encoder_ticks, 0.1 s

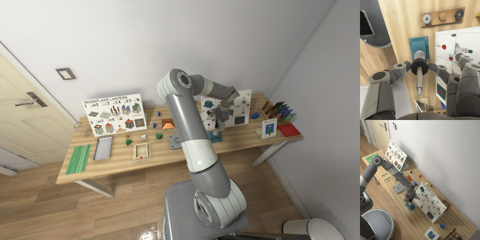R joints -19 57 -64 109 -99 -69 136, 513 -249 948, 0 0 -100, 98 -20 0, 43, tips 0 -34 176, 30 94 176, 0 31 178, -30 95 176. Torso joints 833. Camera 15 140 1697, 62 -14 -77, -22 -98 0
1835,2696,1318,3290,924,1268,3593,43,0,-34,176,30,94,176,0,31,178,-30,95,176,833

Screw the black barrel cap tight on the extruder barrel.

1835,2696,1318,3289,925,1267,3594,51,0,-38,176,30,109,168,0,36,178,-30,108,169,833
